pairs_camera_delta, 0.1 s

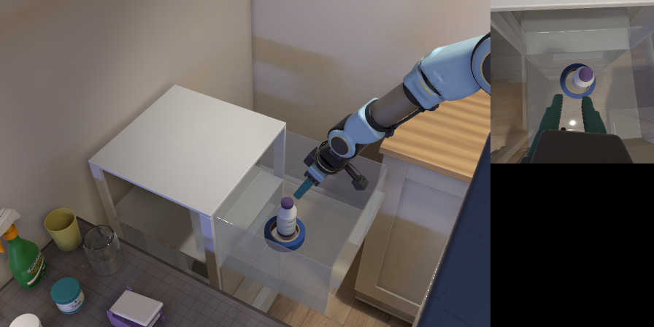R 136 62 1192, -29 47 83, 64 -56 54, 25. Camera 1796, -3 -71 -70

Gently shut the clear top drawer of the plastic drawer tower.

position x=+49 y=+7 z=-17 rotation rx=-1.2 ry=-0.8 rz=-2.7
